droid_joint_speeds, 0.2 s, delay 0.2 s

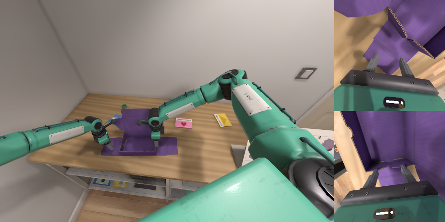R joints 84 31 -118 97 79 -59 3, 546 -142 74, 1 1 -100, 93 -38 0, 66. L joints 79 22 -116 70 97 -54 -34, 653 133 36, -2 -12 -99, -99 -16 4, 60. Torso joints 805. Base. Head -23 45. Camera 124 -30 749, 65 -28 -70, -39 -92 0

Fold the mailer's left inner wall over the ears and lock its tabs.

[0.00, 0.00, 0.00, 0.00, 0.00, 0.00, 0.00, 0.36, 0.03, 0.00, -0.05, -0.07, 0.03, -0.05, 1.24, 0.46, 0.001, 0.000, 0.000, 0.00, 0.00, 0.00]
